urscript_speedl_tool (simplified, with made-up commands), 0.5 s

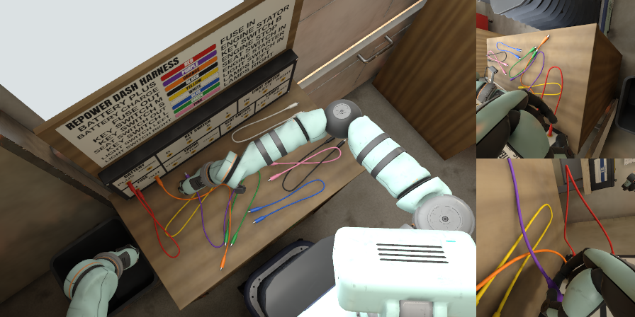R -144 1035 270, -29 84 45, -83 1 -56, 0, tips 15 29 90, 16 46 92, 6 38 53. L -293 908 60, -58 76 28, -80 -50 -33, 10, tips 15 -23 90, 15 -56 91, 5 -36 62. Base. Camera 1075, 0 95 31, 100 0 0

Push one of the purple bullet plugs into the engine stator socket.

right: speedl(in_tool([-0.036, 0.007, 0.037, -0.02, -0.01, -0.03]), a=5)
right: rq_move(255)
right: set_thumb([-0.001, -0.009, 0.007])
right: set_index([-0.002, 0.007, 0.007])
right: set_middle([0.000, 0.000, 0.000])
left: speedl(in_tool([-0.001, -0.001, 0.000, 0.00, 0.00, 0.00]), a=5)
left: rq_move(222)
left: set_thumb([0.000, 0.000, 0.000])
left: set_index([0.000, 0.000, 0.000])
left: set_middle([0.000, 0.000, 0.000])
set_base([0.000, 0.000, 0.000])
